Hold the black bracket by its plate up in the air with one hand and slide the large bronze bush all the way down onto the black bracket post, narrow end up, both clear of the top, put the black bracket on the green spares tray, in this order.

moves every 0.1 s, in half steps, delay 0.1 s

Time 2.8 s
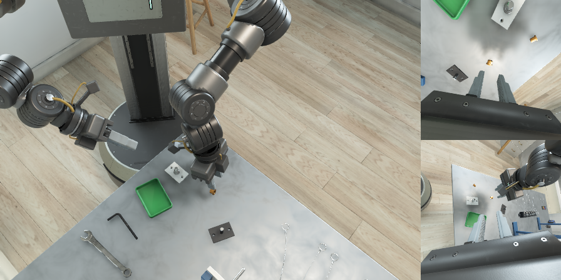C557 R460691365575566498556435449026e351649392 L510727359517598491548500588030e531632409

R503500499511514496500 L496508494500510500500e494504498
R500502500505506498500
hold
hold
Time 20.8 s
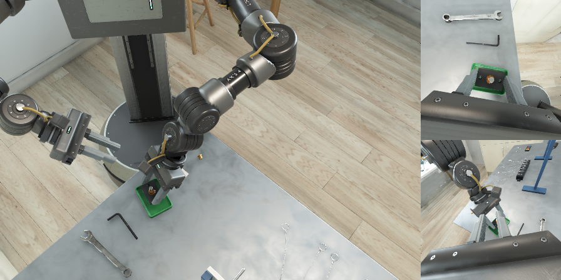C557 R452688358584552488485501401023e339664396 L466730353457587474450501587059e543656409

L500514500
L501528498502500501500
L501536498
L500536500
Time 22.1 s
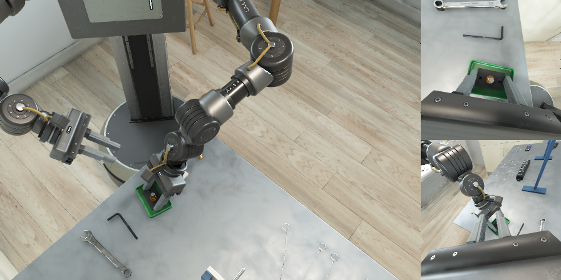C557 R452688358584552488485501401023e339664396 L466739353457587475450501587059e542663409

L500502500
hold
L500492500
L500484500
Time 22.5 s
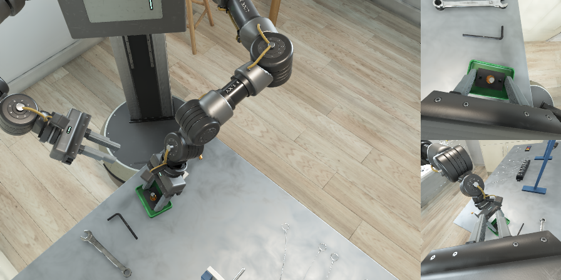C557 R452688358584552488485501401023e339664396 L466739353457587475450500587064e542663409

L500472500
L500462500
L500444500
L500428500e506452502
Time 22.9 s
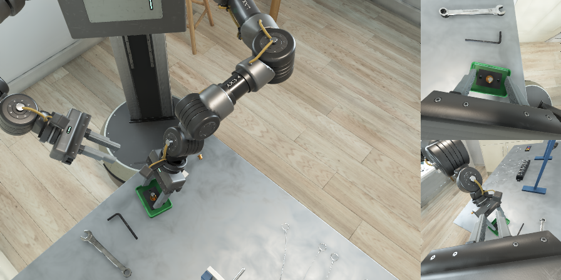C557 R452688358584552488485501401023e339664396 L466733353457587475450500587064e542660409

L500422500e505446504
L500426500e498448504
L499448502
L500466500
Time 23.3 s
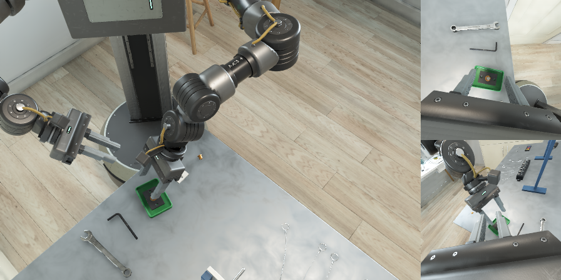C557 R452688358585552488485501401023e339664396 L466717353457587475450501587064e543650410

L500486500
L500494500
hold
hold
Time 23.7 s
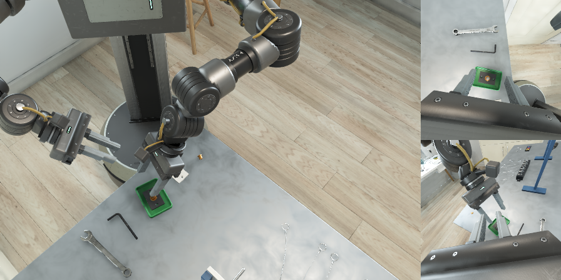C557 R452688358584552488485501401023e339664396 L466714353457587475450500587064e543647410

hold
hold
hold
hold
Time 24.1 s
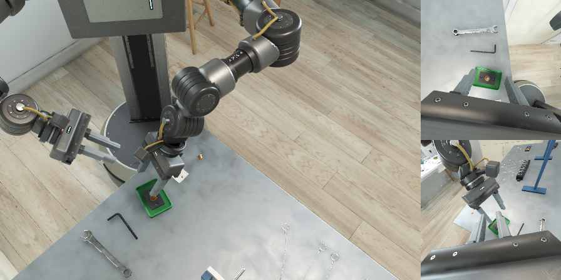C557 R452688358584552488485501401023e339664396 L466714353457587475450500587064e543647410

hold
hold
hold
hold
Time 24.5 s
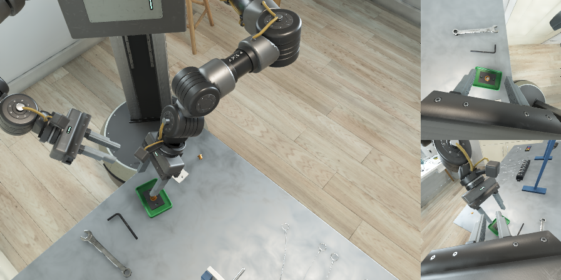C557 R452688358584552488485501401023e339664396 L466714353457587475450500587064e543647410

done
